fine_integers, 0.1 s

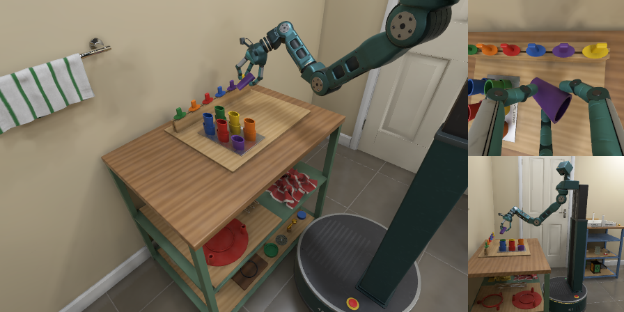R 667 -16 165, 41 20 -89, -37 -86 -37, 46, tips 0 -24 150, 30 17 152, -30 17 152. Base. Camera -109 806 679, 56 -52 -65, -71 -70 -6
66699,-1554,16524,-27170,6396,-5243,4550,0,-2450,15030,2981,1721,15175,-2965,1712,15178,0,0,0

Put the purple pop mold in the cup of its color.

65773,3482,17372,-28703,5191,-5283,3066,0,-2454,15057,1976,1218,14872,-1968,1114,14866,23,0,0
